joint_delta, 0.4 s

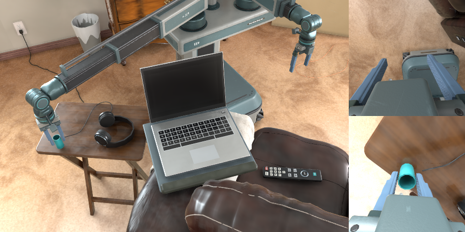R joints 72 224 224 0 -90 108, 315 -977 652, 0 0 -100, -1 100 0, 35. L joints 0 3 23 0 -90 0, 476 171 653, 0 0 -100, 0 -100 0, 80. Torso joints 402. Camera 1334 -925 1734, -61 29 -74, 48 88 -5

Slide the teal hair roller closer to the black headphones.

R500500500500499500494
